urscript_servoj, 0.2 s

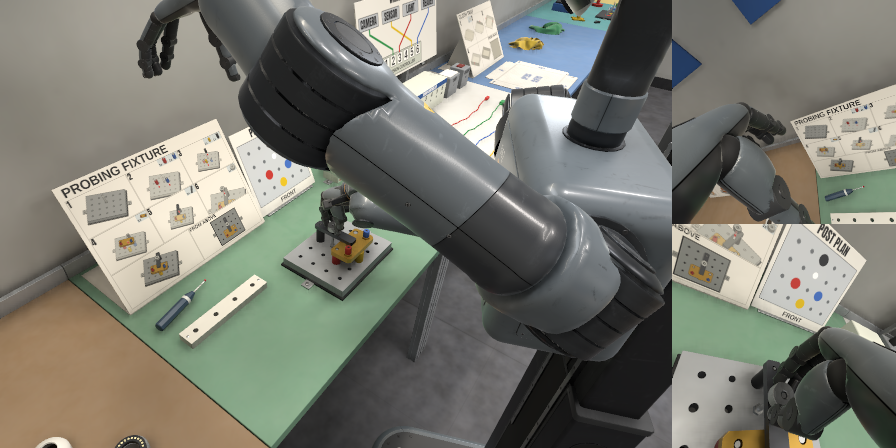R joints -16 12 -17 125 -27 -91 63, 419 -299 96, 1 -1 -100, 63 -78 1, 21, tips 15 26 123, 25 63 125, 6 64 124, -14 42 56. L joints 120 34 -80 62 -91 83 -126, 601 -82 533, 0 0 -100, -100 0 0, 96, tips 17 13 122, 29 -106 123, 6 -107 125, -18 -107 121. Torso joints 744. Base. Camera 253 536 783, 15 -77 -63, -97 -22 4
servoj([-0.2816, 0.2142, -0.3047, 2.1900, -0.4701, -1.5823, 1.1043]) # right
rq_move(200) # right
set_thumb([0.015, 0.026, 0.123]) # right
set_index([0.025, 0.063, 0.125]) # right
set_middle([0.006, 0.064, 0.124]) # right
set_ring([-0.014, 0.042, 0.056]) # right
servoj([2.0913, 0.6007, -1.3941, 1.0739, -1.5828, 1.4564, -2.2074]) # left
rq_move(0) # left
set_thumb([0.017, 0.013, 0.122]) # left
set_index([0.029, -0.106, 0.123]) # left
set_middle([0.006, -0.107, 0.125]) # left
set_ring([-0.018, -0.107, 0.121]) # left
set_torso([0.744])
set_base([0.000, 0.000, 0.0000])

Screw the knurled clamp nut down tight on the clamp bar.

servoj([-0.3002, 0.2389, -0.3006, 2.2117, -0.4363, -1.5587, 1.0560]) # right
rq_move(235) # right
set_thumb([0.014, 0.026, 0.123]) # right
set_index([0.025, 0.064, 0.125]) # right
set_middle([0.006, 0.063, 0.124]) # right
set_ring([-0.013, 0.043, 0.056]) # right
servoj([2.0925, 0.6010, -1.3939, 1.0759, -1.5829, 1.4573, -2.2056]) # left
set_base([0.000, 0.000, -0.0001])
